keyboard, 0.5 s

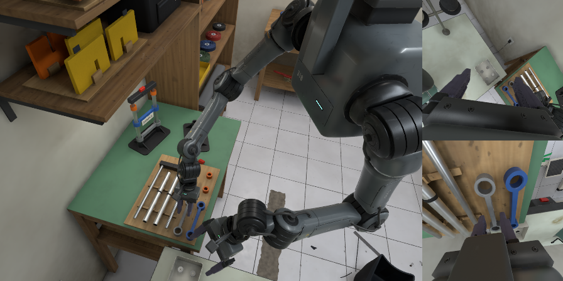R -58 1034 571, -9 94 -33, 96 0 -27, 32. L 17 775 300, -53 84 -9, -45 -19 87, 94. Base. Camera 1088, 4 73 69, 100 -5 0

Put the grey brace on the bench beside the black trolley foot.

R> a3 f24 s6
